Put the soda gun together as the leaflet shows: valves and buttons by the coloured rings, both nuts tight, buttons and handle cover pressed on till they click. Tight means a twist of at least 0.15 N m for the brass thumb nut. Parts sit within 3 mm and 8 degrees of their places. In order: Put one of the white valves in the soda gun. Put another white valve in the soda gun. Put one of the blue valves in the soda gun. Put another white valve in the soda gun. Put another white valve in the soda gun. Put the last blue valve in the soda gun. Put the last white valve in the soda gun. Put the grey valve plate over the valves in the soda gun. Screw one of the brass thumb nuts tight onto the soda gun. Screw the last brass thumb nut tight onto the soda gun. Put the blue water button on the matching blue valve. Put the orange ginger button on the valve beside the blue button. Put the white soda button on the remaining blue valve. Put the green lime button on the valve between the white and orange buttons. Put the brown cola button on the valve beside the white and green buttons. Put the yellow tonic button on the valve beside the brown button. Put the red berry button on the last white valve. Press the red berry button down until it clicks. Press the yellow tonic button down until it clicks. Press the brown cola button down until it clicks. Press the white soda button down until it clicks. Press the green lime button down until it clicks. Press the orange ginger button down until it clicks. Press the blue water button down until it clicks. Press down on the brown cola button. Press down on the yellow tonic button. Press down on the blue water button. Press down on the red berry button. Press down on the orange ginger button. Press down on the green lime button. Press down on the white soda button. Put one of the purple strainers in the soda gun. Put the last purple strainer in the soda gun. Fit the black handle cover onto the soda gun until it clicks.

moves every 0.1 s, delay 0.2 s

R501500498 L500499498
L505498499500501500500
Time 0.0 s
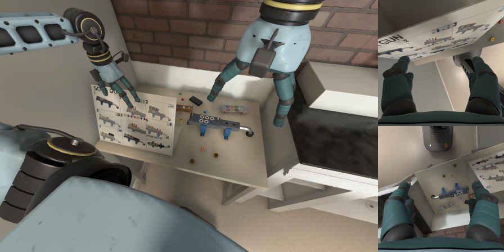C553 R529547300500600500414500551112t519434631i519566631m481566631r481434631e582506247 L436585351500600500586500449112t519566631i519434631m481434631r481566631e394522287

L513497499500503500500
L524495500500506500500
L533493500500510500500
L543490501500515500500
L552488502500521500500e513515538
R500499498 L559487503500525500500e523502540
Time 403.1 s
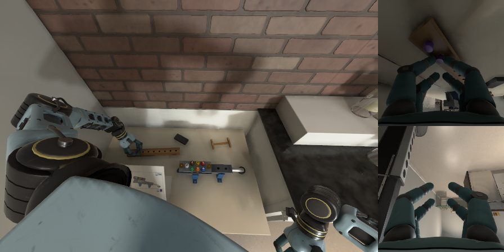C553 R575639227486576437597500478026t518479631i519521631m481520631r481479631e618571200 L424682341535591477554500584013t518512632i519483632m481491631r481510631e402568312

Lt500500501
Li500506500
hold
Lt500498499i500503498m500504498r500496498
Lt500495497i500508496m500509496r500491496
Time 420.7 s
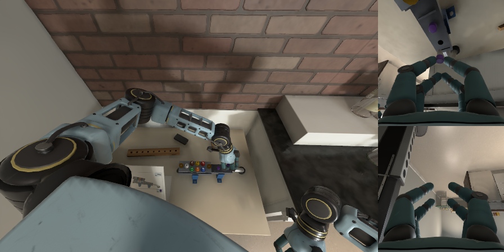C553 R575639227486576437597500478026t518479631i519521631m481520631r481479631e618570200 L551655309539591482542500591011t518511631i519485631m481495630r481508630e459578329

hold
hold
hold
L499510500
L499519501
L499526501
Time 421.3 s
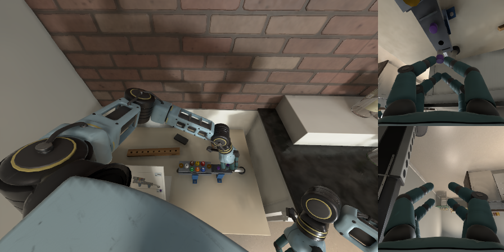C553 R575639227486576437597500478026t518479631i519521631m481520631r481479631e618570200 L551655308539590482542500591011t518511631i519485631m481495630r481508630e459578329

L499525500
L499521500
L498516500
hold
L498505499
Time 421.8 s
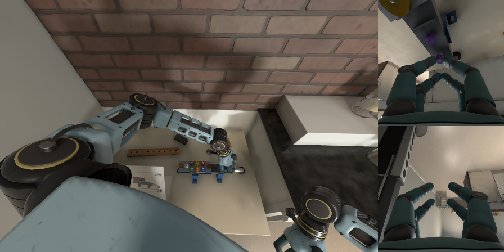C553 R575639227486576437597500478026t518479631i519521631m481520631r481479631e618570200 L551664309539590482542500591011t518511631i519485631m481495630r481508630e460582327

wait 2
Lt500497499i500505499r500497499
Lt500499500i500502500m500501500r500499500
L499500499t500501500i500499500m500499500r500501500
Lt500503500i500496500m500497500r500503500
Lt500505500i500494500m500495500r500505500
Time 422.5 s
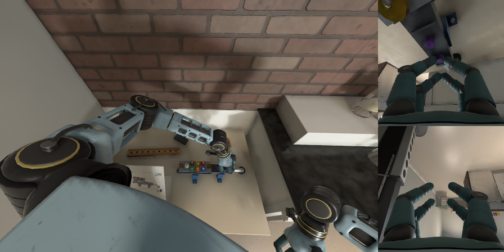C553 R575639227486576437597500478026t518479631i519521631m481520631r481479631e618570200 L551665309539591482542500591011t518512631i519485631m481495630r481508631e461583327

Lt500510500i500489500m500487500r500511500
Lt501510499i500489500m500488500
Lt501509499i500490500
Lt501503500i500495500m500495500
Lt500498500i500504500r500502500
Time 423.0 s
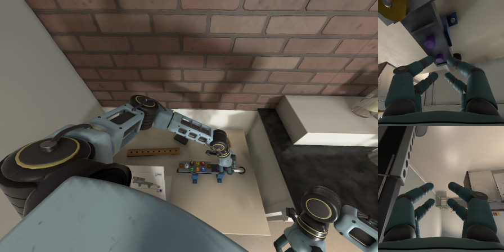C553 R575639227486576437597500478026t518479631i519521631m481520631r481479631e618570200 L551665309539591482542500591028t518521631i519476631m481484631r481517631e461583326

Li500507500
Lt500497500i500507500
hold
hold
Li500503500
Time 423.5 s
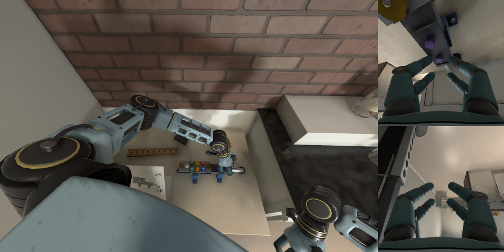C553 R575639227486576437597500478026t518479631i519521631m481520631r481479631e618570200 L551666309539591482542500591028t519521631i519477631m481480631r481521631e461583326

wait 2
L499499500i500504499
L499497500
L499489500i500505499
L499479500
L499472499i500501500
L498471499i500499500
L499478500i500498500
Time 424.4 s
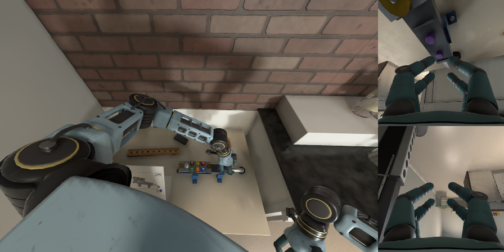C553 R575639227486576437597500478026t518479631i519521631m481520631r481479631e618570200 L551662309539591482542500591023t519521631i519481631m481480631r481521631e460582327

hold
hold
hold
L498499499
hold
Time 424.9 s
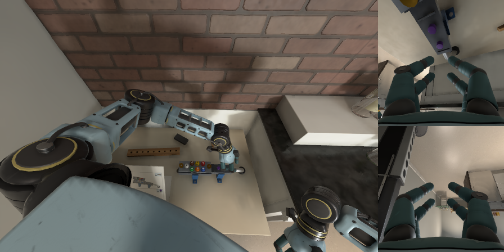C553 R575639227486576437597500478026t518479631i519521631m481520631r481479631e618570200 L551656309539590482542500591025t519521631i519480631m481480631r481521631e458578329

hold
L493499505500500501500t500507500i500493500m500493500r500507500
L486500512t500516500i500484500m500484500r500515500
L476500521501501503500e484492504
L468500528502502504500t500509500r500510500e479489505
L458502536503502506500e474487505
L451504543504503508500e472487504
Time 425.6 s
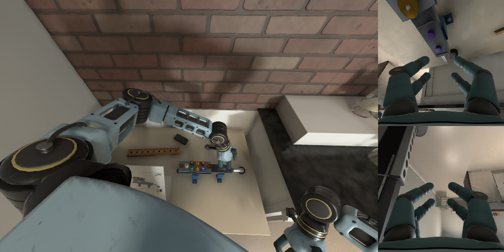C553 R575639227486576437597500478026t518479631i519521631m481520631r481479631e618570200 L548655312538591482542500591049t519533631i519468631m481468631r481531631e456577329

L444509549505503510500e472488503
L440514553506504512500
L438519555507505513500
L438523555507505514500
L438526555507505514500
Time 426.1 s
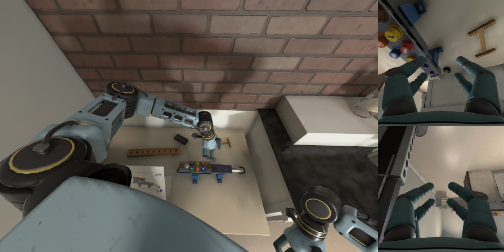C553 R575639227486576437597500478026t518479631i519521631m481520631r481479631e618571200 L532658327529595485545500589056t519536631i519464631m481464631r481536631e445573331

L439528554507504514500
L441527551507504512500
L445525548507504511500
L452522542506503508500
L459519536505502507500
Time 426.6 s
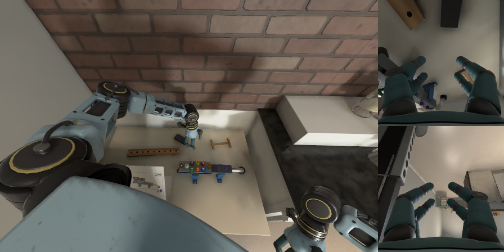C553 R575639227486576437597500478026t518479631i519521631m481520631r481479631e618570199 L506668351510599493551501586056t519536631i519464631m481464631r481536631e440573330

L468514528
L476510521503501503500
L485506512
L492503506
hold
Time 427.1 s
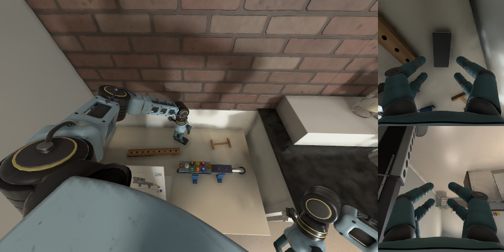C553 R575639227486576437597500478026t518479631i519521631m481520631r481479631e618570199 L490675365501600499554500584056t519536631i519464631m481464631r481536631e439575329

hold
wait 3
L500499499
L501499499
hold
hold
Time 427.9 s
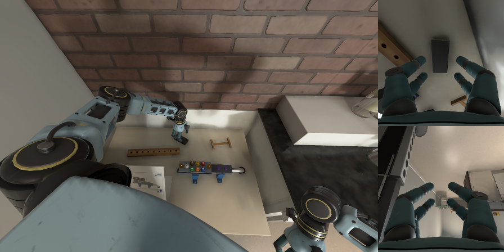C553 R575639227486576437597500478026t518479631i519521631m481520631r481479631e618570199 L488676367500600500554500584056t519536631i519464631m481464631r481536631e439576329

hold
hold
L498508498
L497516498
L496523499
L497525499
